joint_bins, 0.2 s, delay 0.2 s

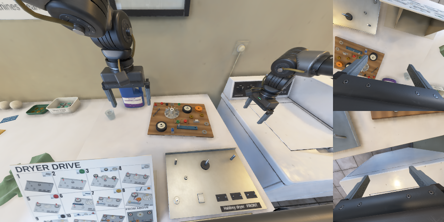R joints 122 54 -135 85 -74 20 27, 520 -521 173, 0 0 -100, 100 0 0, 110. L joints 155 3 -139 109 -28 49 -165, 448 88 357, 0 0 -100, 0 100 0, 110. Torso joints 768. Base. Camera 132 -9 608, 72 -6 -69, -9 -100 0

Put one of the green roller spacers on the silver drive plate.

128 129 128 128 128 128 127 255 129 128 129 129 128 128 129 255 128 131 128 146
